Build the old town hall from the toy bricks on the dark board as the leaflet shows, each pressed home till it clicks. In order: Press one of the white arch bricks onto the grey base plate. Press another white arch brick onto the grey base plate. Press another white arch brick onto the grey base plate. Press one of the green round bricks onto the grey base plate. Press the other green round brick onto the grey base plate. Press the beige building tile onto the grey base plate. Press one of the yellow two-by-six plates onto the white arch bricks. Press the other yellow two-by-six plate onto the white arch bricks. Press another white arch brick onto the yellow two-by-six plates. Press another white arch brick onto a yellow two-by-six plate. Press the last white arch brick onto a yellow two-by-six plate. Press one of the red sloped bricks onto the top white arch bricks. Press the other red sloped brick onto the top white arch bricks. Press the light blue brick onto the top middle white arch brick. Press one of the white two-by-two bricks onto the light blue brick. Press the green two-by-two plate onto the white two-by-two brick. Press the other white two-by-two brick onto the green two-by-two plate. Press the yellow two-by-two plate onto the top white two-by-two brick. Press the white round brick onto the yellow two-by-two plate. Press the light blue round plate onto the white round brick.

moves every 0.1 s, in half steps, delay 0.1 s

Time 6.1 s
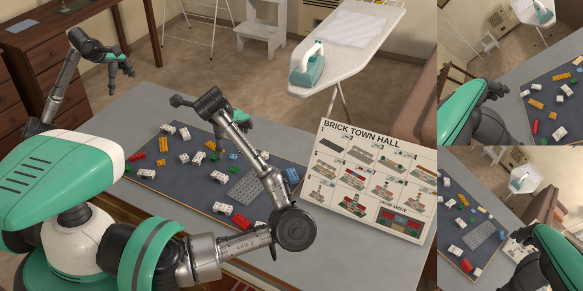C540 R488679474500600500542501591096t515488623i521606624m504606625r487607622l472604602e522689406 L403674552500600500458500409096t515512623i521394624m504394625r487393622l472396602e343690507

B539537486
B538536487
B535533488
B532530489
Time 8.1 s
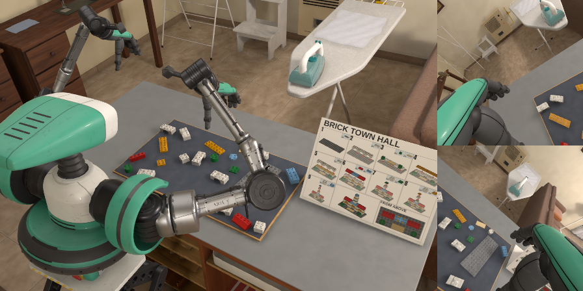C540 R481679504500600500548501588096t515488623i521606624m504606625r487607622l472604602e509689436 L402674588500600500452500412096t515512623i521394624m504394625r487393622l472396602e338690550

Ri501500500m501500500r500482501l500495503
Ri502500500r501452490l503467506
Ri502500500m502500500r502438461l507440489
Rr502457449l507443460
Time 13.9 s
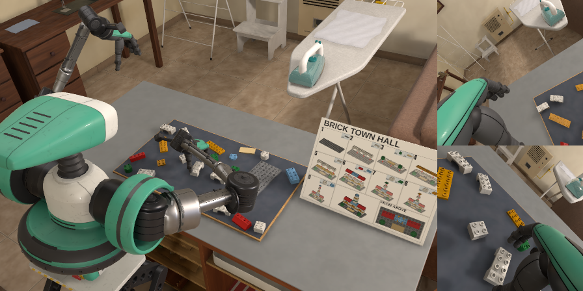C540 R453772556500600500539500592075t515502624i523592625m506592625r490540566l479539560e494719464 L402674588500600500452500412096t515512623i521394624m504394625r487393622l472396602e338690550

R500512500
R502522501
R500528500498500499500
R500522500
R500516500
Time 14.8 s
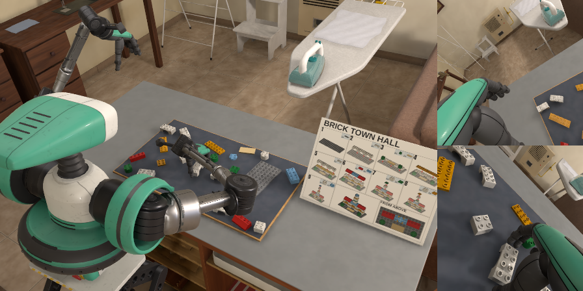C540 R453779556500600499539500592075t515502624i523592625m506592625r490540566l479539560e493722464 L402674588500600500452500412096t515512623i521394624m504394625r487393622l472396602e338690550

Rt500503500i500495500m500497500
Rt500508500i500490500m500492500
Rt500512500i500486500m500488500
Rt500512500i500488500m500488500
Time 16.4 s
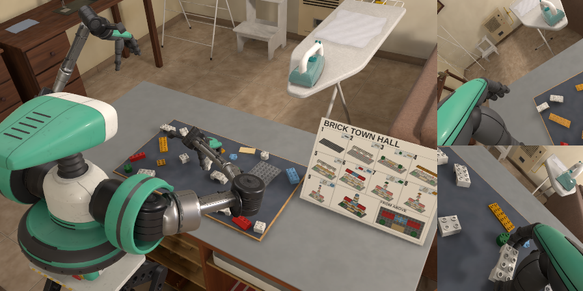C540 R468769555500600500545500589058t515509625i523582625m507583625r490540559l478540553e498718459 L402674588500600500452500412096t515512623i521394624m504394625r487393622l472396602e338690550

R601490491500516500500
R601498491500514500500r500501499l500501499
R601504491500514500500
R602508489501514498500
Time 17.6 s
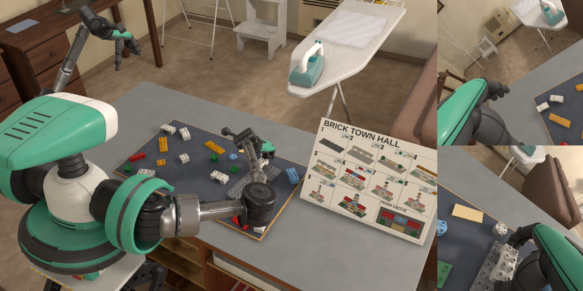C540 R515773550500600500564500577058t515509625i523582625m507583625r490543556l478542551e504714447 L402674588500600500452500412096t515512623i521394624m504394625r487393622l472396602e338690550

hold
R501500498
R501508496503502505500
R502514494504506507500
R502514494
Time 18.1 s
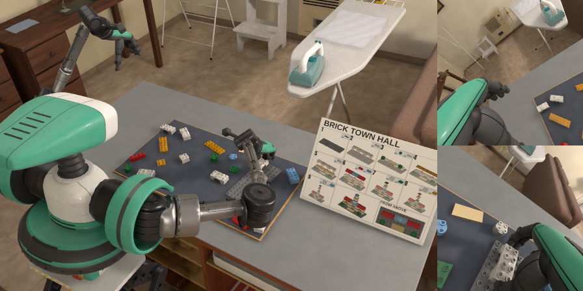C540 R515774550498600501565500576058t515509625i523582625m507583625r490543556l478542551e505715446 L402674588500600500452500412096t515512623i521394624m504394625r487393622l472396602e338690550

R501508498
R500508500
R499508502
hold
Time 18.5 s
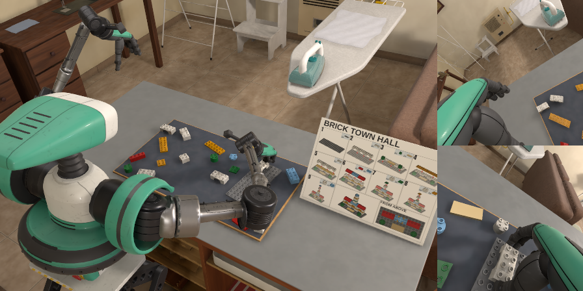C540 R515776549497600501566501575058t515509625i523582625m507583625r490543556l478542551e504716445 L402674588500600500452500412096t515512623i521394624m504394625r487393622l472396602e338690550

hold
Rt503526496i499487498m499489498
R498506499t503530495i499485498m499487498
R498512499
R500516500t503530495
R501518498i499484498
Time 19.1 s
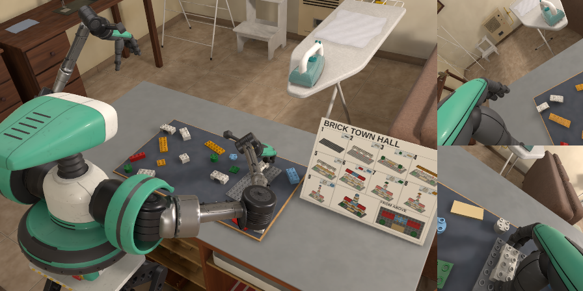C540 R515777549498600502566500575058t515509624i523582625m506582625r490543556l478542551e504716446 L402674588500600500452500412096t515512623i521394624m504394625r487393622l472396602e338690550

R501518498
R500516500
R500520500
hold
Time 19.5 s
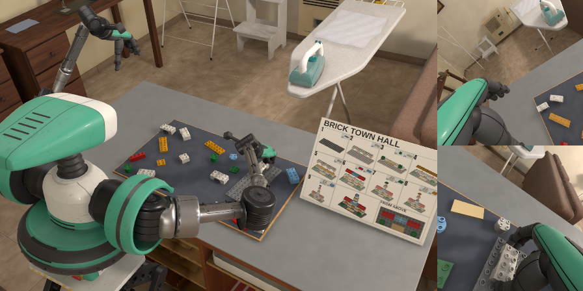C540 R515777549498600502566500575058t515509624i523582625m506582625r490543556l478542551e504717446 L402674588500600500452500412096t515512623i521394624m504394625r487393622l472396602e338691550

hold
hold
R501512498t502516499i500492500m500493499
R499504496500500500500t500501500i500500501m500500501
Rt500499500i500501500m500501500
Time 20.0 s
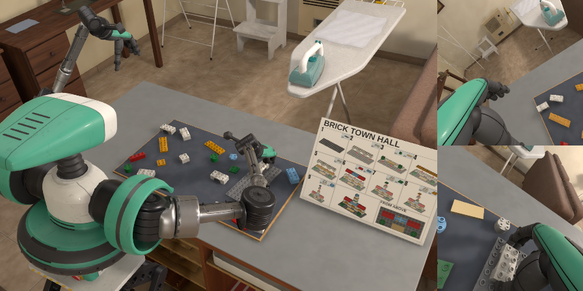C540 R515777549498600502566500575059t515509624i524582625m506583625r490543556l478542551e504717446 L401674588500600500452500412096t515512623i521394624m504394625r487393622l472396602e338691550

R501504498t500498500i500501500m500501500
Rt500498500i500501500m500501500
Rt500498500i500502500m500503500
Rt500498500i500502500m500503500
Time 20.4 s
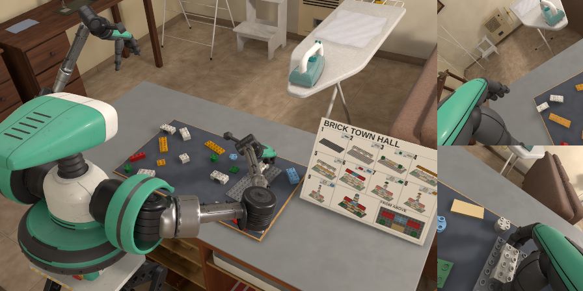C540 R515778549498600502566500575063t515506624i524585626m506584625r490543556l478542551e504717445 L402674588500600500452500412096t515512623i521394624m504394625r487393622l472396602e338690550

R500498500t500497500i500504500m500505500
R500484500t500496500i500505500m500508500r500499502l500500503
R496468499t500504500i500497500m500498501r500497510l501497508
R473458494500498500500t500510500i500490500m500488500l501497508
R445460489500496500500t500512500i500489500m500488500
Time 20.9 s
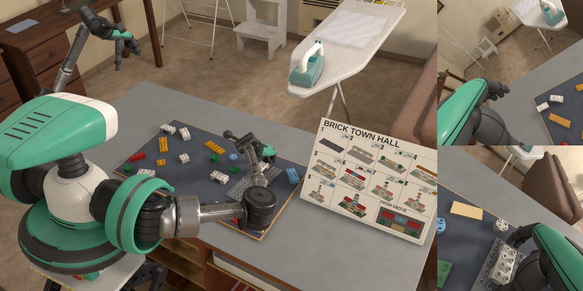C540 R515775549498600502566500575071t515504624i524588626m506590625r490541559l478541555e505716445 L402674588500600500452500412096t515512623i521394624m504394625r487393622l472396602e338690550

R419472484499494498500t500501500i500500499m500500499
R403488483499492498500t500508499i500497499m500497499r500500499l500500499
R395500481498492499500t500501500i500497500m500497500r500500501l500501500e498502508
R395506481496492499500t500504500r500500501l501500500
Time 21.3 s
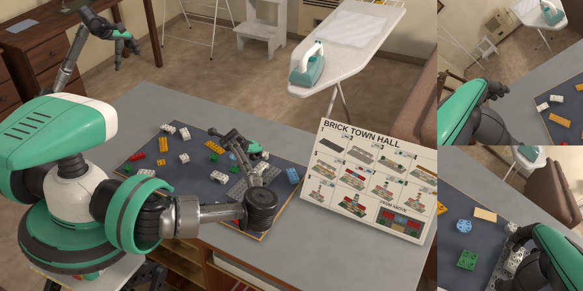C540 R500769546499600502563499578053t515513624i524581625m506582625r490540565l479539560e505715443 L402674588500600500452500412096t515512623i521394624m504394625r487393622l472396602e338690550

R405506483496494499500t500504500r500500501
R419510486498494499500t501516498i499493499m500494499r500500498l500500498
R443516489t500502500i500498500m500499500r499500500l499500500
R464518493t500497500i500501500l500500501
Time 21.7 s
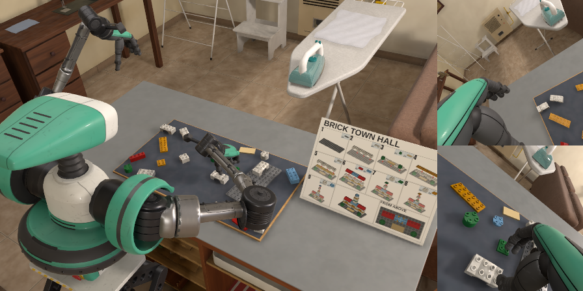C540 R480770543500600501559499581040t515521624i523575625m506576625r490540566l479539559e504717446 L402674588500600500452500412096t515512623i521394624m504394625r487393622l472396602e338690550

R484512497498498499500r500500501l500500501
hold
hold
hold
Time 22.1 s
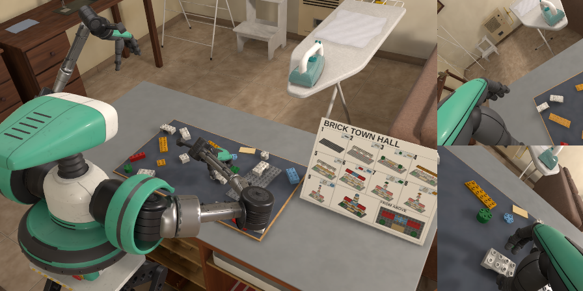C540 R475773542500600500558500581043t515518624i523576625m506576625r490540566l478539560e503719447 L402674588500600500452500412096t515512623i521394624m504394625r487393622l472396602e338691550

R499508502
R499518502501502502500
R499522502
R502518501
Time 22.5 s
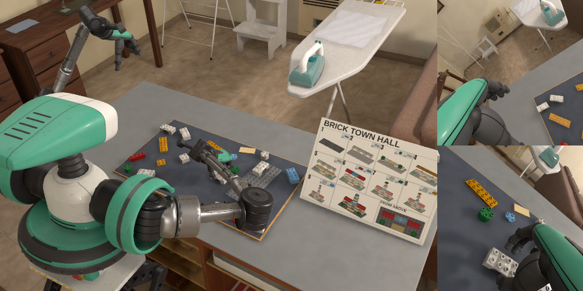C540 R475775542499600500559500581043t515518624i523576625m506576625r490540566l478539560e503719448 L402674588500600500452500412096t515512623i521394624m504394625r487393622l472396602e338691550

R500512500
R498508499t500502500i500498500m500498500
Rt500508500i500492500m500492500
Rt500511500i500489500m500488500
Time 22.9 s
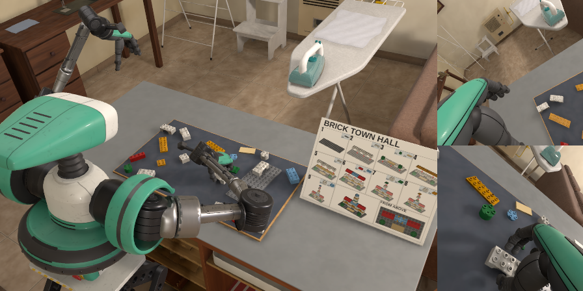C540 R475778542499600500559500581041t515519624i523575625m506575625r490540566l478539560e502721447 L402674588500600500452500412096t515512623i521394624m504394625r487393622l472396602e338691550

Rt500511500i500489500m500488500
Rt500504500i500495500m500496500
R500500500t500506498i500498499m500498498r500500499l501500499
Rt501514496i499495498m500495497r500500497l501500497
Rt502520494i499492497m500492496
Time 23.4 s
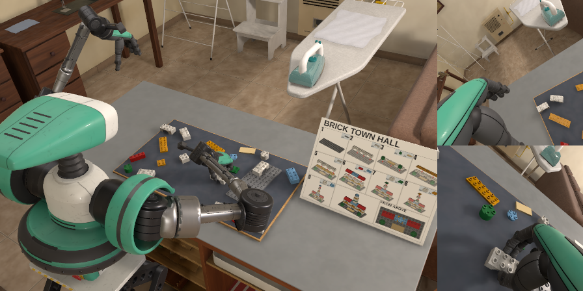C540 R475778542499600500559500581028t515524625i524567626m506567626r490540566l479539559e502721447 L402674588500600500452500412096t515512623i521394624m504394625r487393622l472396602e338691550

R500498500r500500497l501500497
R504486499500494500500t502520495i499490498m499490497r500500497l501500498
R509474497500486500500t502519495r500500497l500500498
R521474494500468500500r500500497l500500498e518470468
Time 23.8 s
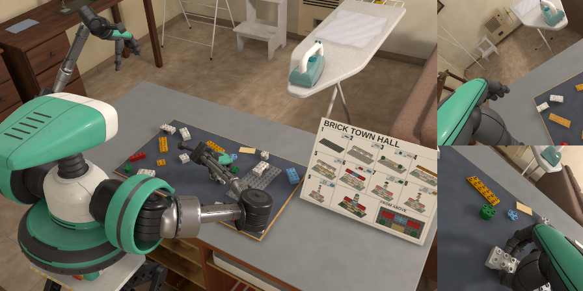C540 R475777542499600500557500582026t515526624i524567625m506568625r490540562l479539556e502720447 L402674588500600500452500412096t515512623i521394624m504394625r487393622l472396602e338691550

R532480491501450498500
R541484488500438500500i498490497r500501497l500501498
R546486487500434500500
R547486489502432501500
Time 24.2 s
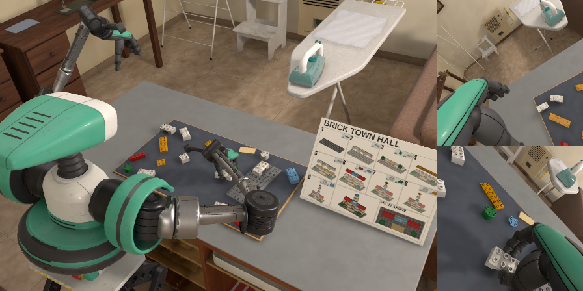C540 R481773540500600499528501596026t516526624i524567626m506567625r490540559l479540553e506714439 L402674588500600500452500412096t515512623i521394624m504394625r487393622l472396602e338690550

R547488489502430501500r499501499l500501499
R547490489499430502500
R547490489499432502500
R545492491502432501500t501519494r500501499l500501499
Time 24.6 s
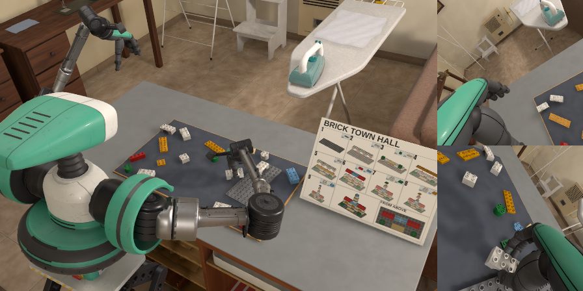C540 R491770538500600499479501598026t516526624i523567625m506567625r490541557l478541552e508710433 L402674588500600500452500412096t515512623i521394624m504394625r487393622l472396602e338690550

R545496491502432501500
R540498491500436500500
R534502492500444500500
R521512494500464500500
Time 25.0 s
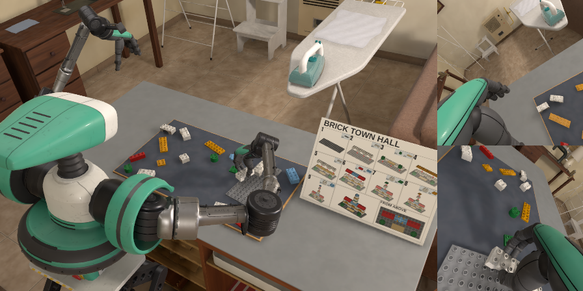C540 R500769536499600499436500577026t515526624i523567625m506567625r490542556l478542551e507712438 L402674588500600500452500412096t515512623i521394624m504394625r487393622l472396602e338690550

R509524497500482500500
R502518499
hold
R500500500
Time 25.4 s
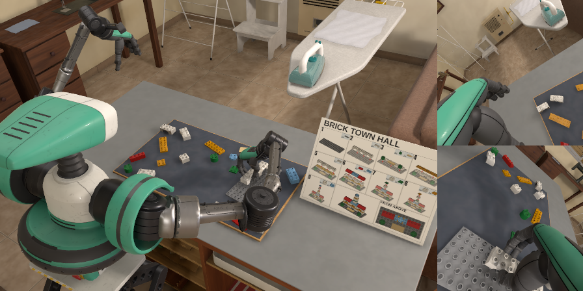C540 R503773535499600499424500565026t515526624i523567625m506567625r490542556l478542551e505715443 L402674588500600500452500412096t515512623i521394624m504394625r487393622l472396602e338690550

hold
hold
R505504506500498500500
R508506509499496502500
R506508508e497496516
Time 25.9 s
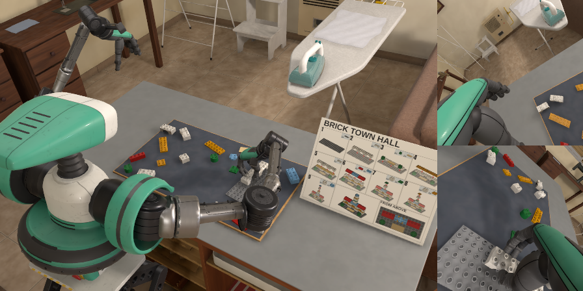C540 R504774536499600499423500564026t515526624i523567625m506567625r490542556l478542551e505715444 L402674588500600500452500412096t515512623i521394624m504394625r487393622l472396602e338690550

R505506506
R503508503
R500506500
hold
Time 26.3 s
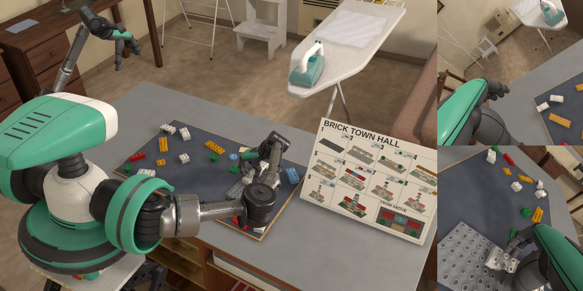C540 R505775537498600499423500563026t515526624i523567625m506567625r490542556l478542551e505715446 L402674588500600500452500412096t515512623i521394624m504394625r487393622l472396602e338690550

hold
R501502498t501523493i499488496m500489495r500501500
R501506498t501526491i499486496m500487495
R500512500t502527491
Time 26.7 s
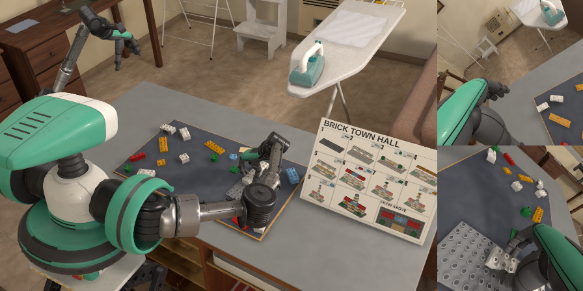C540 R505776537499600499423500564026t515526624i523567625m506567625r490542556l478542551e504715446 L402674588500600500452500412096t515512623i521394624m504394625r487393622l472396602e338690550

R500514500m500487495
R501516498
R501516498
R501516498
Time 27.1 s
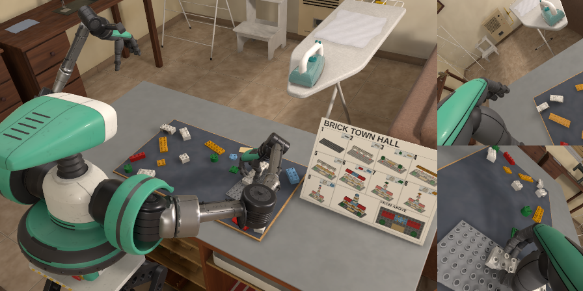C540 R505777537499600499423499564026t515526624i524567625m506567625r490543556l478542551e504715446 L402674588500600500452500412096t515512623i521394624m504394625r487393622l472396602e338690550

R501516498
R501518498
hold
hold
R501508498t501514496i499493498m500493498
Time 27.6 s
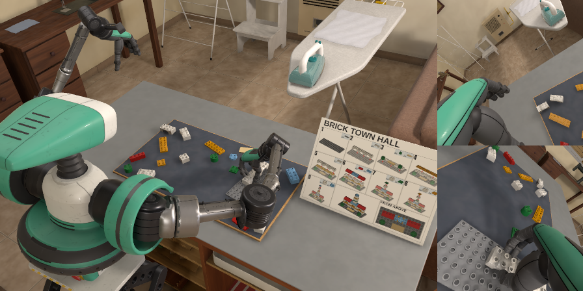C540 R505777537499600500423499564026t515526624i524567625m507567625r490543556l478542551e504716447 L401674588500600500452500412096t515512623i521394624m504394625r487393622l472396602e338691550

R501502496t500501500i500500501m500500501
R501502498500500500500t500499500i500501500m500501500
Rt500499500i500501500m500501500
Rt500498499i500502499m500502499
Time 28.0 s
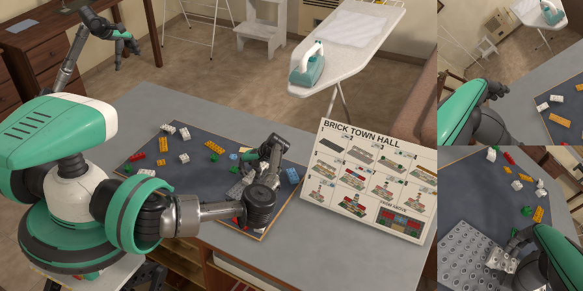C540 R505777537499600499423499564029t515524624i524568626m507568625r490543556l478542551e504715446 L402674588500600500452500412096t515512623i521394624m504394625r487393622l472396602e338691550

Rt500499500
R501500498t500499500
R501496498t500497500i500503500m500504500
R498482499t500495500i500505500m500506500r500498504l500500503
R491466501500502500500i500505500r500499504l501498505
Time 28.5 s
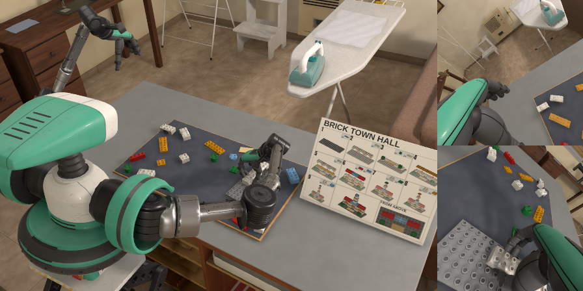C540 R505777537499600499423499564034t515522624i524571625m507571625r490543556l478542551e504715446 L402674588500600500452500412096t515512623i521394624m504394625r487393622l472396602e338690550

R463460505500512500500r500497504l501497504
R433464509500522500500r500499505l501498504
R409474512500530500500l500499504
R396482512500532500500r500501503l500500503e507484483
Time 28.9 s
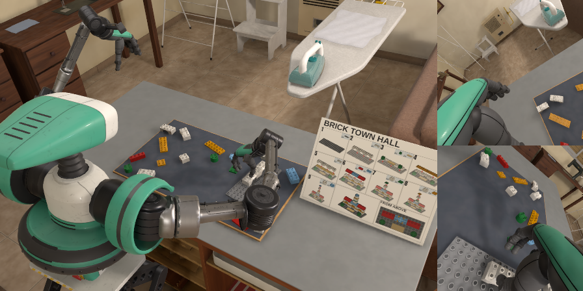C540 R498770538499600499428500570043t515518624i524576625m507576625r490540562l479539556e506713442 L402674588500600500452500412096t515512623i521394624m504394625r487393622l472396602e338690550

R389488514500534500500r500500502
R391490515500536500500m500500501r500500502
R389494514500536500500
R391494515500534500500
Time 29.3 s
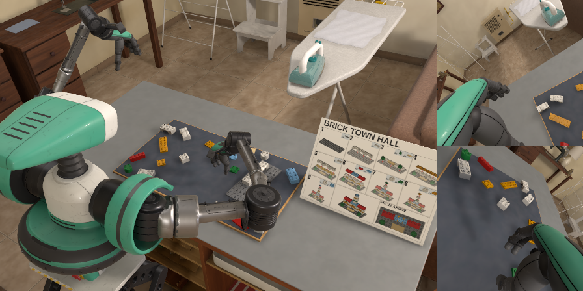C540 R475767541500600500448500585043t515518624i524576625m507576625r490540565l478539559e507711441 L402674588500600500452500412096t515512623i521394624m504394625r487393622l472396602e338690550

R389496514500534500500
R391498515500536500500
R391502515502536501500
R390504517502536501500e461518574
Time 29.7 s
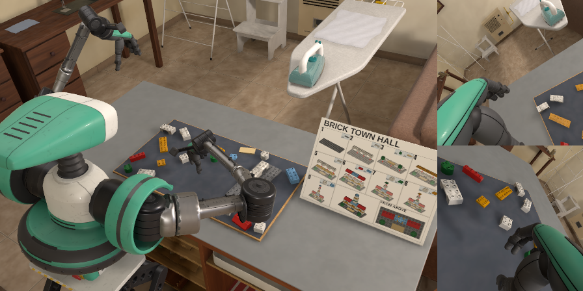C540 R452766544500600499470501595043t515518624i524576625m507576626r490540566l479539559e504712450 L402674588500600500452500412096t515512623i521394624m504394625r487393622l472396602e338690550

R390506517500536500500
R391506515500536500500
R391510515500536500500
R393510515500534500500e417524581
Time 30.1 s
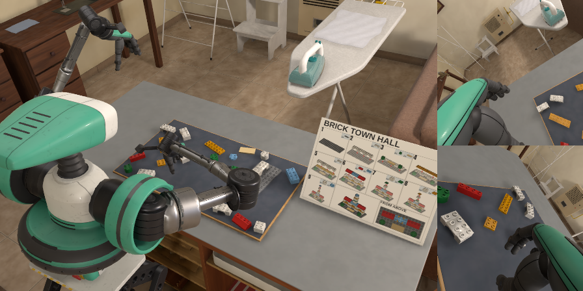C540 R429768548500600500496500600043t515518624i524576625m507576626r490540566l479539559e494717466 L402674588500600500452500412096t515512623i521394624m504394625r487393622l472396602e338690550

R400512513500532500500e415518572
R415512510500528500500
R439514507500520500500
R463516505500512500500
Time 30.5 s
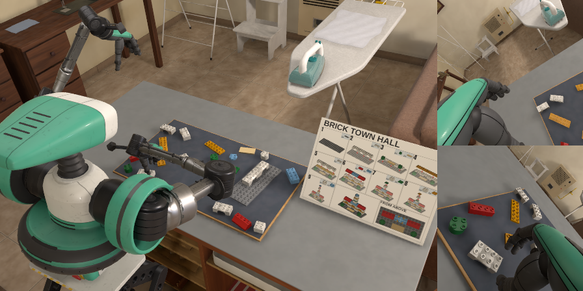C540 R408770551500600500519500598043t515518624i524576625m507576626r490540566l479539559e476722481 L402674588500600500452500412096t515512623i521394624m504394625r487393622l472396602e338690550

R483512501
hold
R500500500
hold
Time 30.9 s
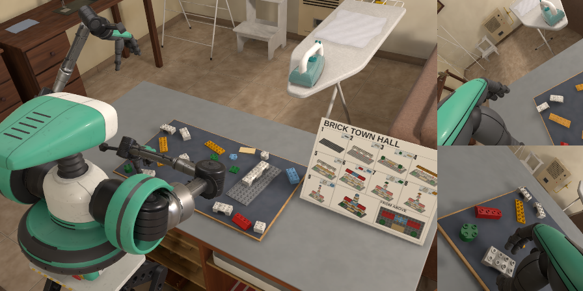C540 R403773552500600500524500597043t515518624i524576625m507576626r490540566l479539559e471723484 L402674588500600500452500412096t515512623i521394624m504394625r487393622l472396602e338690550

hold
R499502504501500498500
R499506510
R500512508
R501516504
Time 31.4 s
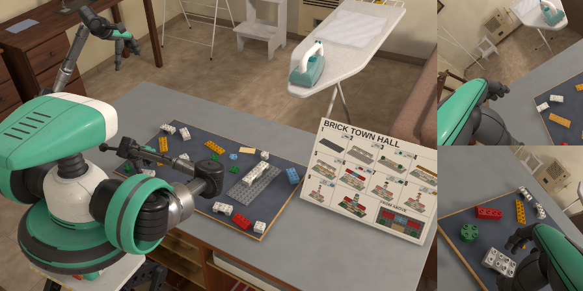C540 R403773553501600500524500597043t515518624i524576625m507576626r490540566l479539559e470724484 L402674588500600500452500412096t515512623i521394624m504394625r487393622l472396602e338690550

R500516500502502501500
R500516500
R501514498
R500510500
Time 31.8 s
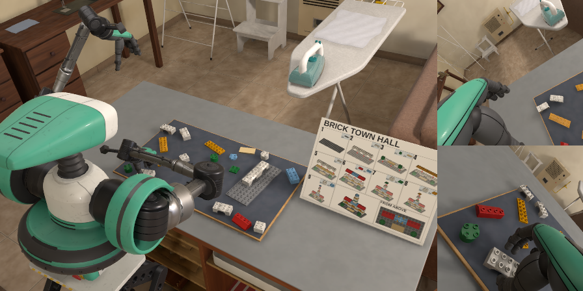C540 R403777553501600501525499597043t515518624i524576625m507576626r490540566l479539559e469725484 L402674588500600500452500412096t515512623i521394624m504394625r487393622l472396602e338690550

hold
hold
Rt500502501i500498501m500496500
Rt500508501i500492501m500491500
